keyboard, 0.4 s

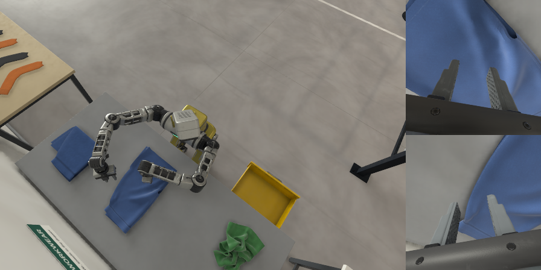R -478 1305 298, 6 98 -20, 97 -1 26, 40. L -236 1294 312, 0 100 0, -10 0 -100, 40. Base. Camera 2217, 5 91 42, 100 -6 0

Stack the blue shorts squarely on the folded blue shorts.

R> d16 w21 i4 q14 j3 L> d15 f1 s38 e12
